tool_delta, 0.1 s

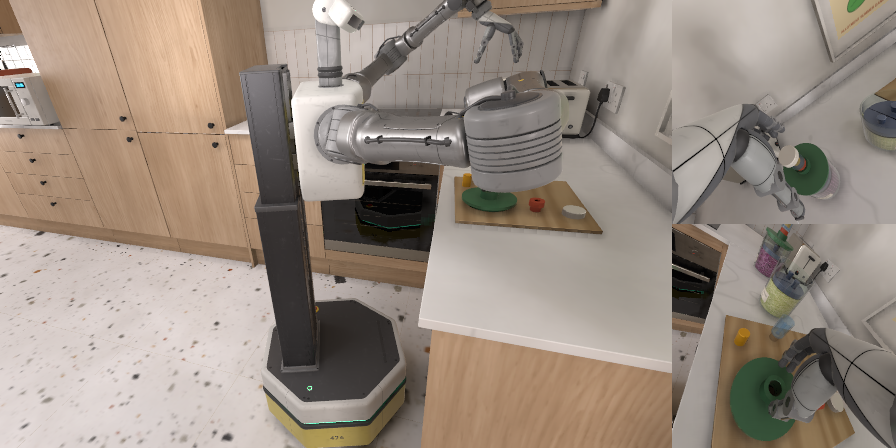R 367 343 822, 0 100 0, 77 0 64, 54, tips 13 16 134, 25 86 135, 7 86 135, -11 43 71. L 540 107 1322, 0 100 0, -95 0 31, 104, tips 9 10 133, 25 -112 135, 6 -113 135, -11 -113 131. Base. Camera 1311, -3 47 88, 100 6 0

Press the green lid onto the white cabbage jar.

R500500516500500500502t499499500i500501500m500501500r500500500 L500500500
